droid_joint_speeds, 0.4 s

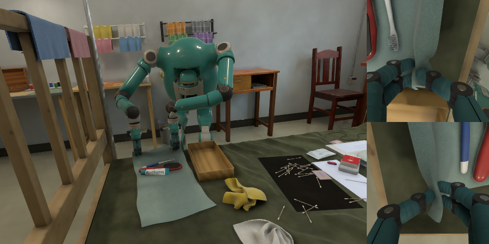R joints 49 46 -29 94 45 -88 17, 474 -268 76, 1 -1 -100, 94 34 0, 1, tips 0 2 142, 12 19 145, -12 22 146. L joints 82 17 -75 83 50 -83 104, 396 -69 76, 0 0 -100, -94 -34 0, 0, tips 0 -8 141, 12 -26 147, -12 -24 146. Torso joints 316. Base. Camera 1486 151 597, -94 -14 -32, -12 99 -6

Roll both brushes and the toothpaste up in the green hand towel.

[0.22, -0.07, -0.01, -0.16, 0.04, -0.10, -0.03, 1.00, 0.000, 0.000, 0.000, 0.000, 0.000, 0.000, 0.000, 0.000, 0.000, 0.10, 0.10, 0.12, -0.02, 0.12, -0.06, -0.15, 1.00, 0.000, 0.000, 0.000, 0.000, 0.000, 0.000, 0.000, 0.000, 0.000, 0.000, 0.000, 0.000, 0.000]
